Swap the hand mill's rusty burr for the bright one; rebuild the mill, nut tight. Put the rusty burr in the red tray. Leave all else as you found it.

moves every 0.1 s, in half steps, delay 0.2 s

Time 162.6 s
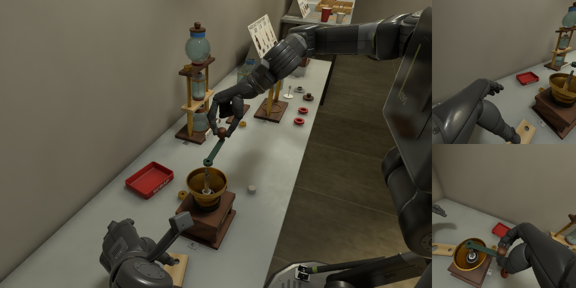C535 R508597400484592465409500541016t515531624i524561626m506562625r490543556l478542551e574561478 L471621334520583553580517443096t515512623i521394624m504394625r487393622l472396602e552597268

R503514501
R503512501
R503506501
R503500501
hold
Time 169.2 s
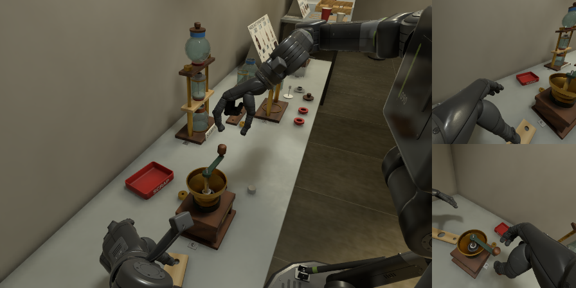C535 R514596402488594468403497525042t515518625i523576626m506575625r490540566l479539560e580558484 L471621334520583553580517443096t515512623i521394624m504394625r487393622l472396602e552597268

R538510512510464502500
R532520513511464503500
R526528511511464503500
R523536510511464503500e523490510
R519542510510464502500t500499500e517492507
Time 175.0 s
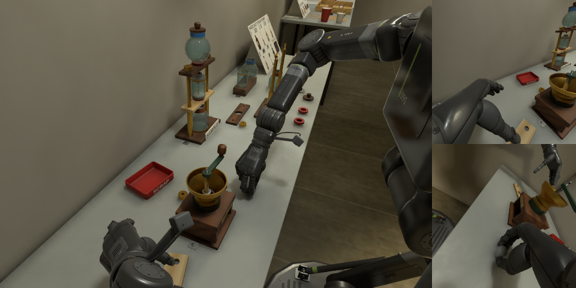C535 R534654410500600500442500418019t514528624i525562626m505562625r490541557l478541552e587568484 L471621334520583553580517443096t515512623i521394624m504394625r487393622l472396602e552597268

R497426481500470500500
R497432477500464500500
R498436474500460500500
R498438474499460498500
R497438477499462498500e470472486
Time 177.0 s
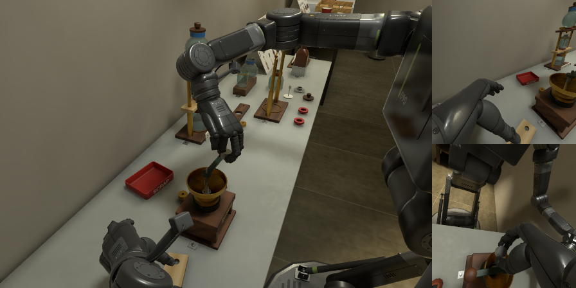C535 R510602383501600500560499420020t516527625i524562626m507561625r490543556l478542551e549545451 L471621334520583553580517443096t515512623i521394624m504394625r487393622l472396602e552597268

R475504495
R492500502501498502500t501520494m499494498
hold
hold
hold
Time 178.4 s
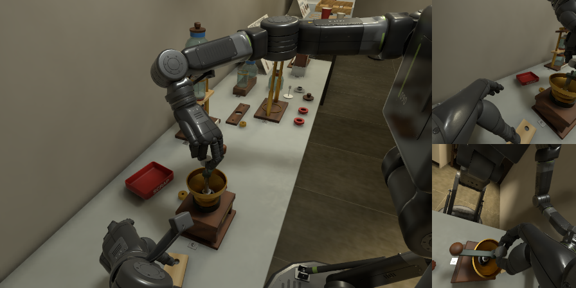C535 R498604379500600500569500428019t514528625i524562626m506562625r490543556l478542551e543547433 L471621334520583553580517443096t515512623i521394624m504394625r487393622l472396602e552597268

hold
R504506500
R504516498
R504518498
R503516501
R503508501
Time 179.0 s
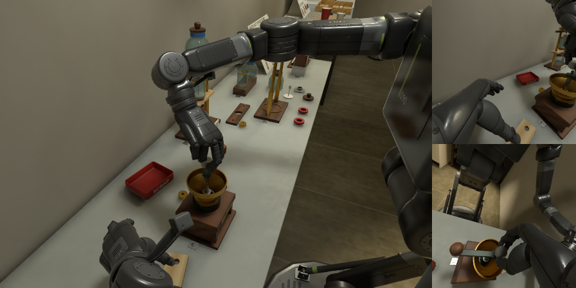C535 R499605378500600500569500428019t514528625i524562626m506562625r490543556l478542551e543548433 L471621334520583553580517443096t515512623i521394624m504394625r487393622l472396602e552597268

hold
hold
hold
R503504501e498496496
R503508501500506500500
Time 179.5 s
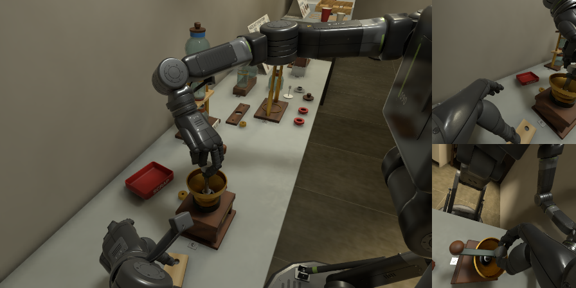C535 R499608378500600500569500428019t514528625i524562626m506562625r490543556l478542551e543550433 L471621334520583553580517443096t515512623i521394624m504394625r487393622l472396602e552597268

R503506501500546500500
R503502501501588502500e528498598
R504502503499608503500
R504500503498612501500t504520494m500493497e539472597
R503500501497598499500e530450566
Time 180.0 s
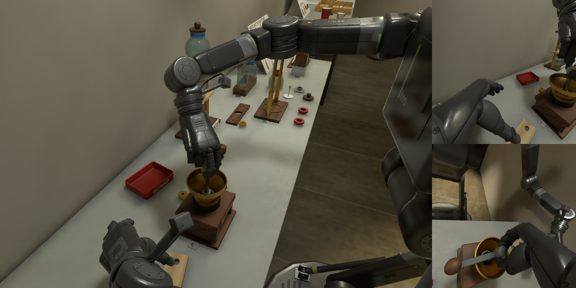C535 R499609378500600501534501406019t514528625i524562626m506562625r490543556l478542551e546549443 L471621334520583553580517443096t515512623i521394624m504394625r487393622l472396602e552597267

R503502501498582501500
R503502501500574500500e510424515
R503500501500564500500
R504500500500554500500
R505500502500548500500e497430472
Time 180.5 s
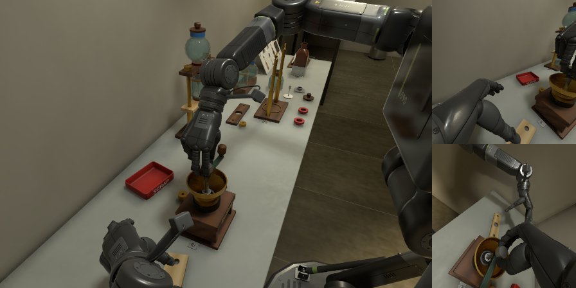C535 R498609378500600500457501410019t514527625i524562626m506562625r490543556l478542551e552536458 L471621334520583553580517443096t515512623i521394624m504394625r487393622l472396602e552597268

R505500502500546500500e497464481
R507502501500548500500e499508503
R506502499500560500500e498552514 Le500500500
R504502500500574500500t507519494e495576512
R503500501500588500500
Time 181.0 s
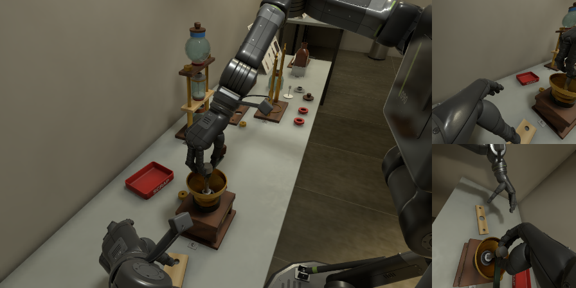C535 R499609378500600500422500438019t513528624i524562626m506563625r490543556l478542551e552523454 L470621333520583553580517443096t515512623i521394624m504394625r487393622l472396602e552596268

R503500501500602500500
R504502498502612499500e465524428
R504500498502614499500
R504500498502616499500e466524405
R504500498502614499500
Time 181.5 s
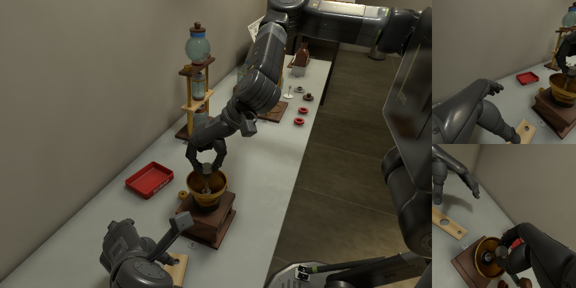C535 R498609379500600499400500508019t515528624i524562626m506562625r490543556l478542551e548536449 L471621334520583553580517443096t515512623i521394624m504394625r487393622l472396602e552597267

R503500496502614499500e482560410
R504500498502616499500e490576412
R504500498502600499500t504512497i499493498m500495498
R504502498501564497500t501502500i500499500m500499500
R504500498499528498500t501499500i500501500m500501500
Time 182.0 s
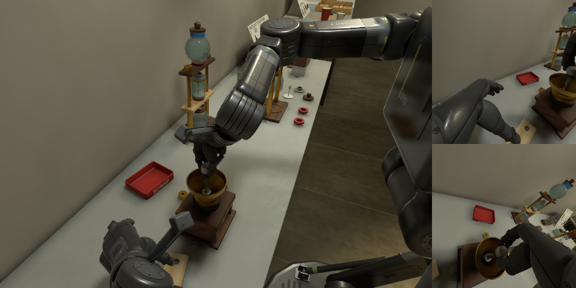C535 R498609379499600500465500594019t514528624i524562626m506563625r490543556l478542551e542548426 L471621334520583553580517443096t515512623i521394624m504394625r487393622l472396602e552597268

R504500500499510498500t501498500i500501500
Rt501497500i499502500m500501500
Rt500497500i499502500m500501500
R504500500500500500500t500493500i499509499m500507499r500499502l500499502
Ri500512499m500510499r500497504l500499503
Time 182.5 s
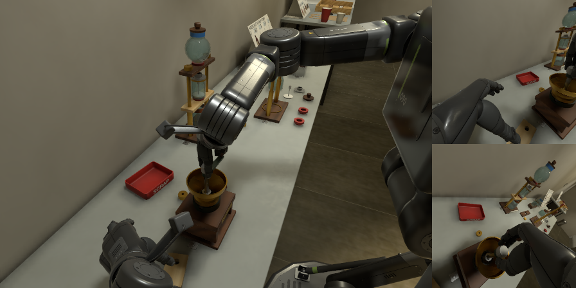C535 R498609378500600500485500599025t514525624i524565626m506566626r490543556l478542551e542552420 L471621334520583553580517443096t515512623i521394624m504394625r487393622l472396602e552597268

Rt501496500i500509499r500498506l501498505
Ri500502500m500503501r500499503l500499503
R502498504500484500500r500500502l501498503
R501496502500440500500m500499500r500500502l501498503
R501496502500404500500l501499503e505468570
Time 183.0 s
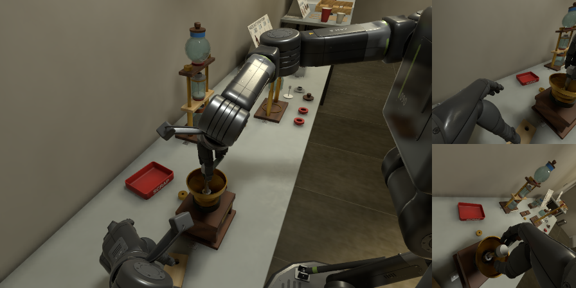C535 R499610378500600500483500599041t515519624i523576625m506575625r490540562l478540556e542552420 L471621333520583553580517443096t515512623i521394624m504394625r487393622l472396602e552597267

R504496503500388500500r500500502
R505496504499386498500r500500502e518466590
R504498503497386499500r500500502l500500501e525468595
R503498501498386501500
R503498501500386500500e535478585
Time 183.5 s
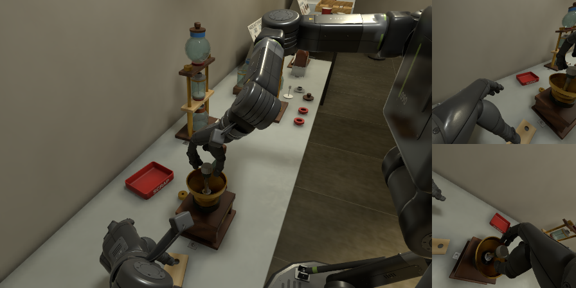C535 R499609378500600501418500558040t515519624i523575626m506574625r490540564l479539559e544545437 L471621334520583553580517443096t515512623i521394624m504394625r487393622l472396602e552597268

R501494502498392501500
R501496502497404499500e528478553
R501498502497414499500e517464529
R499496503497422499500
R496492502498432501500
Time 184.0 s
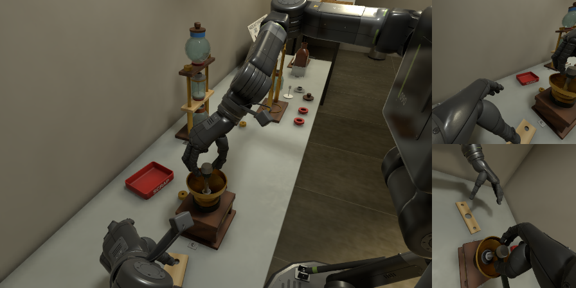C535 R499610378501600501410501456040t515519624i523575626m506574625r490540566l479539560e552539457 L471621334520583553580517443096t515512623i521394624m504394625r487393622l472396602e552597267

R499498503498440501500
R499496503498440501500
R501498502500436500500e502570504
R501498502500430500500e502596495
R503498501498426501500e493596474
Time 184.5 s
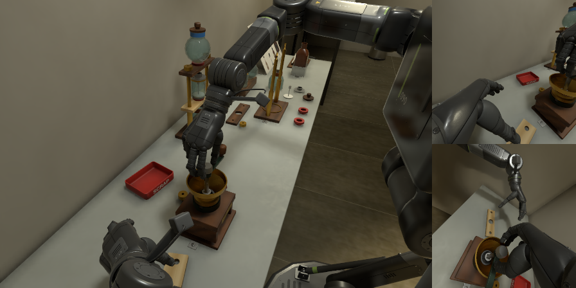C535 R499609379500600500451500413040t515519624i523575626m506574625r490540566l479539560e554536460 L471621334520583553580517443096t515512623i521394624m504394625r487393622l472396602e552597268

R503496501498416501500
R503498501501402502500
R501496502501392502500t500505500i500495500m500495500
R503498501500386500500
R503498501500410500500t500505500i500495500
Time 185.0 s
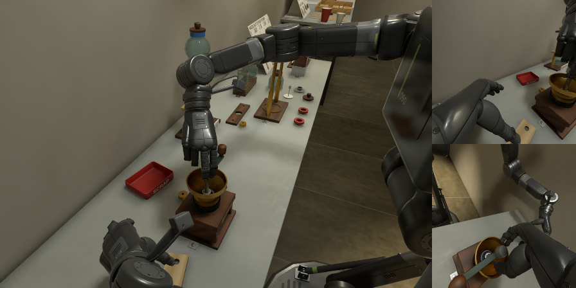C535 R498609379500600500525500403040t515519624i523575626m506574625r490540566l479539560e550555451 L471621334520583553580517443096t515512623i521394624m504394625r487393622l472396602e552597267

R503496501500452500500t500504500i500494500m500495500
Rt500504500i500495500
Rt500504500i500494500m500495500
Rt500505500i500494500m500495500
R503498501t500500499i500499500m500495500
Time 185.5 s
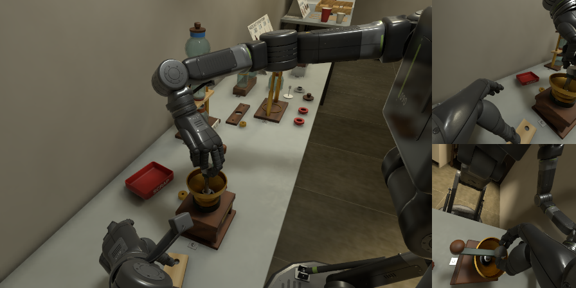C535 R499609379501600499569499428025t515526625i523566626m506566625r490540566l479539560e544554432 L471621333520583553580517443096t515512623i521394624m504394625r487393622l472396602e552597267

R503500501501524502500t501505499i500497499m500498499
R501500502501568502500t501511497i499495498m500497498r500500498l500501498e523506578
R502500504500600500500t501516496i499493498m500496498r500500497l501500497
R502498504500612500500m500495498r500500497l501501497
R503498501500608500500i499492498r500500497l501501497e539482588
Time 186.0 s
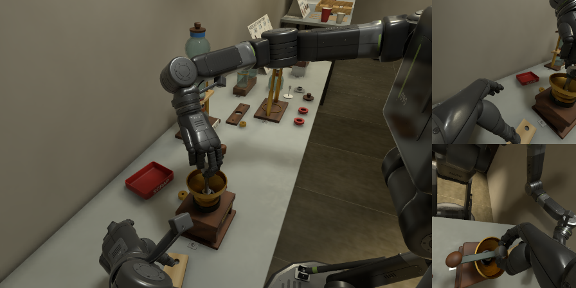C535 R498609379500600501544501410021t515528624i524564626m506564625r490540565l478539558e546555440 L471621333520583553580517443096t515512623i521394624m504394625r487393622l472396602e552597267

R503498501498594501500t503512497r500500497
R503498501498582501500r500500497l500500498e519456544
R503498501500578500500i498492497r500500497l500500498
R503500501500574500500e509474518
R503500501500572500500r500501498l500501498e506502508
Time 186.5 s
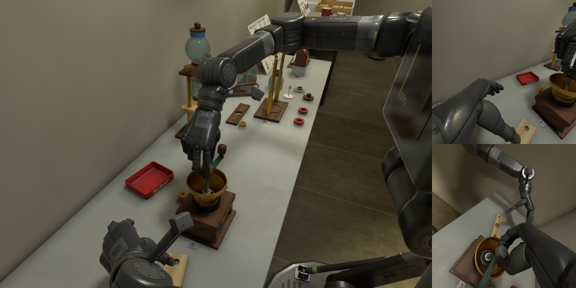C535 R499609379500600500460501408020t515529624i524564626m506564625r490540560l479540554e555550460 L471621334520583553580517443096t515512623i521394624m504394625r487393622l472396602e552597267

R504498503500574500500
R503498501500580500500
R503498501501586502500r499501498l500501499
R503498501501598502500
R501500502500608500500e466522434
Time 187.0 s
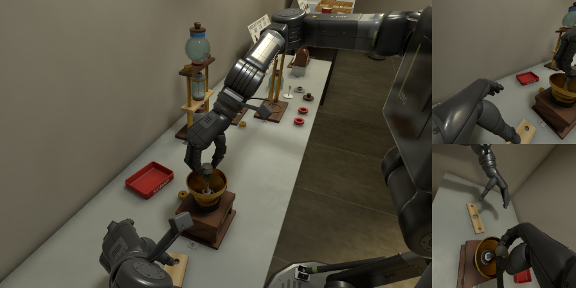C535 R499609379501600500411501454020t515529624i524564625m506564625r490541557l479541552e555548461 L471621334520583553580517443096t515512623i521394624m504394625r487393622l472396602e552597268

R501500502500612500500
R501498502502614499500
R501498502502614499500e468520399
R503500501502616499500t503514496r500501500e470498394
R503498501502614499500e477492399
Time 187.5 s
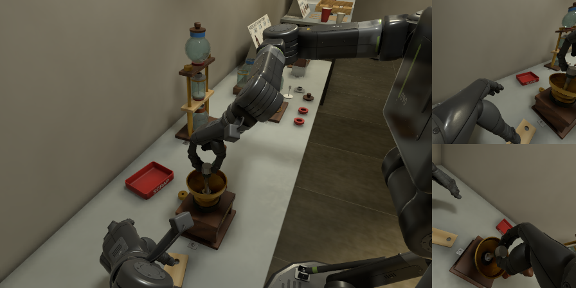C535 R499609379500600499412501548020t515528624i524563625m506564625r490542556l478542551e548555445 L471621333520583553580517443096t515512623i521394624m504394625r487393622l472396602e552597267

R501498502502614499500t503512497i499494499e483492403
R504498503502582499500t501505499i500498499m500498499e489488431
R504498503502544499500t500499500i500501500m500501500r500499500
R504498503501518497500i500501500m500501500e498492483
Rt501499500i500502500m500502500
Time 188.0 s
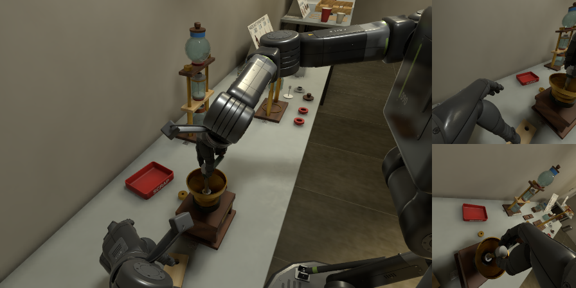C535 R498609379499600500480500598021t514528624i524564625m506564625r490542556l478542551e542553422 L471621333520583553580517443096t515512623i521394624m504394625r487393622l472396602e552597268

R503498501t501498500i500502500m500502500
Rt501496500i500505500m500505500
Rt501492500i500508500m500508500r500499502l500500503
Rt501494500r500499506l501498505
Rt501497500r500499505l500499503
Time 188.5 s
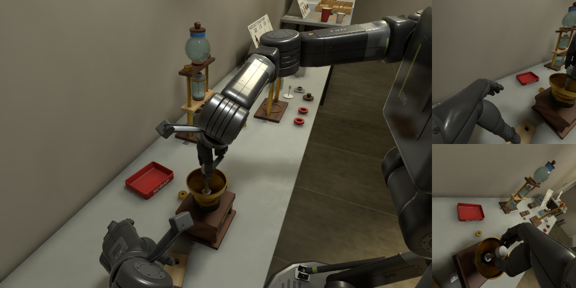C535 R498609379500600500485500599030t514523624i524568625m506569625r490541556l478542551e542552420 L471621334520583553580517443096t515512623i521394624m504394625r487393622l472396602e552597268

R503498501500496500500l501498505
R503498501500462500500r500500502l501498503
R502498504498418501500r500500502l501499503
R502496504498394501500r500500502e507464582
R504496503500386500500i500501500r500500502
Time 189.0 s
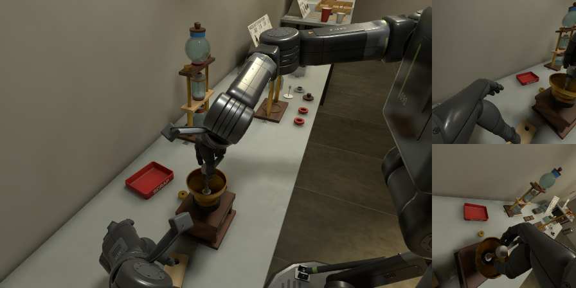C535 R498609378500600500467500594040t515519624i524574625m506574625r490540563l479539558e542552422 L471621333520583553580517443096t515512623i521394624m504394625r487393622l472396602e552597268

R503496501500386500500r500500502l500500501e521464593
R503498501500386500500r500500502
R503498501500386500500e535478588
R503498501499386498500
R501496502497398499500e532476562
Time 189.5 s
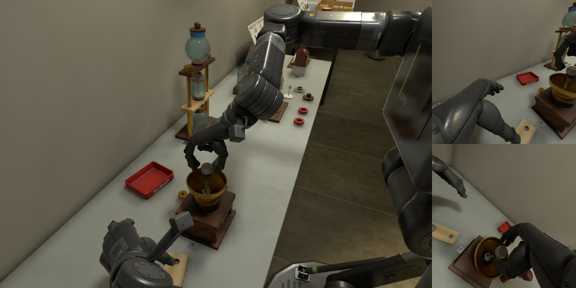C535 R499609379500600501402500519040t515519624i524574625m506574625r490540566l479539560e546543445 L471621334520583553580517443096t515512623i521394624m504394625r487393622l472396602e552597267

R501498502497410499500e523466540
R501496502498418501500
R501496502498428501500
R499498503497436499500
R499496503498440501500
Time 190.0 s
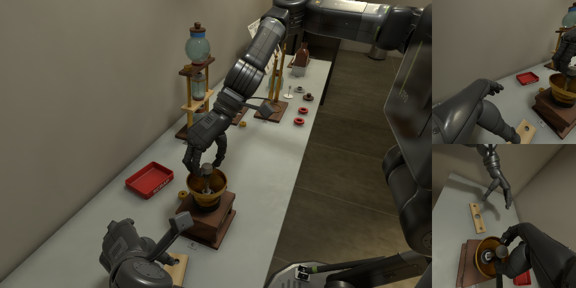C535 R499609379500600501422501438040t515519624i524575625m506574625r490540566l479539560e553536459 L471621334520583553580517443096t515512623i521394624m504394625r487393622l472396602e552596268

R498498501498438501500e503550505
R500498500500432500500e502584499
R503498501500426500500e498600483
R503496501498420501500e489582461
R504498503500408500500
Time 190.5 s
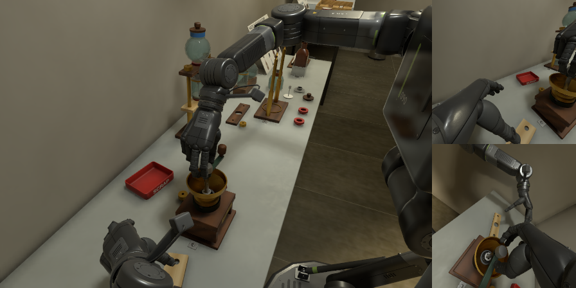C535 R498609379500600500469501405040t515519624i524575625m506574625r490540566l479539560e554545460 L471621334520583553580517443096t515512623i521394624m504394625r487393622l472396602e552597268

R503498501500396500500t500503500i500497500m500497500
R502498499501388502500t500505500i500495500m500496500
R504498500500396500500t500505500m500496500
R504496500500436500500t500504500i500496500m500496500
Rt500504500i500496500m500496500
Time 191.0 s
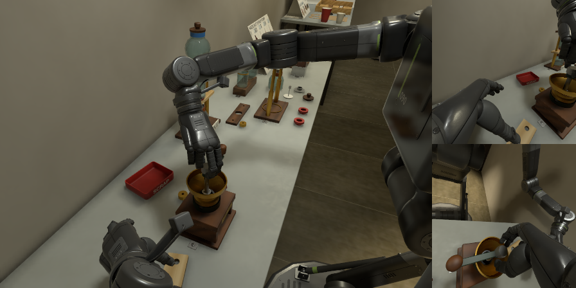C535 R498609378500600499554499416034t515522624i524571625m506571625r490540566l479539560e547556442 L471621333520583553580517443096t515512623i521394624m504394625r487393622l472396602e552597267

Rt500504500i500496500m500496500
Rt500499500i500496500m500496500
Ri500496500m500496500
R500498500501510502500i500496500m500498500
R501498502501548502500i499495500m500501500e513502554
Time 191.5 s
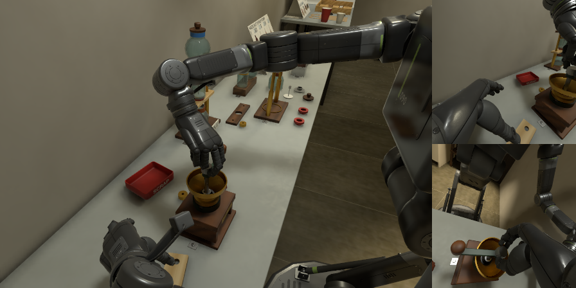C535 R499609379501600499569499427025t515525624i524565625m506565625r490540566l479539560e544555433 L471621334520583553580517443096t515512623i521394624m504394625r487393622l472396602e552597267

R502500504501590502500t500504500i499499500m500499500
R501498506500612500500t500510498i499496499m500496499r500500498l500500498e542504611
R502498504498612501500t501514497i499494498m500493498r500500497l501500497
R501496502498598501500t501512496i499493497r500500497e534474575
R501496502498586501500t501511497m499492497r500500497l501501497
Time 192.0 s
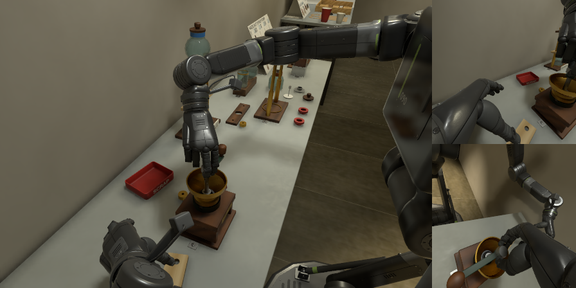C535 R499609379500600501512501401021t515528624i524564626m506565626r490540565l479539559e550556449 L471621334520583553580517443096t515512623i521394624m504394625r487393622l472396602e552597268

R501496502500580500500r500500497e514452536
R501496502498574501500t501510498r500500497l500500498
R501496502499568503500m500494498r500500497l500500498e503454510
R502496504500568500500t501507498i499496499m500496498l500500498
R502498504500572500500r500501497l500501498
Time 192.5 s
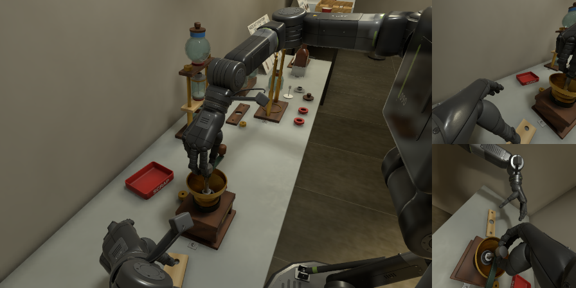C535 R499609379500600500442500418020t515528624i524563625m506564625r490540560l479540555e555547462 L471621333520583553580517443096t515512623i521394624m504394625r487393622l472396602e552597267

R501498502500580500500m500495498l500501498
R501496502500586500500t501506499e482514469
R501496502500598500500
R501496502501608502500r499501499l500501499e464516431
R503496501501614502500
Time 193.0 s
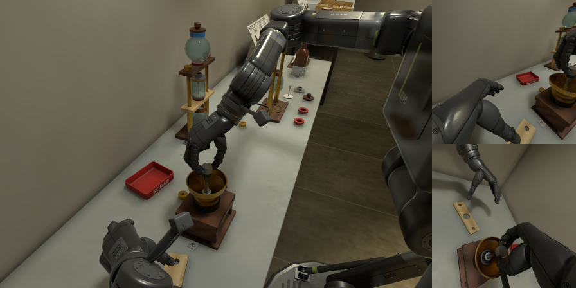C535 R499609379501600500403501475021t516528624i524564625m506564625r490541557l478541552e553545459 L471621334520583553580517443096t515512623i521394624m504394625r487393622l472396602e552596268

R503496501501614502500t500508498r500502499e464520406
R504498503500614500500t500510497i498495498m500495498
R504498503502612499500t501512497i498494499m500494498e476510402
R504498503502612499500e481504404
R504496503502604499500t501507499i499496499m500496499
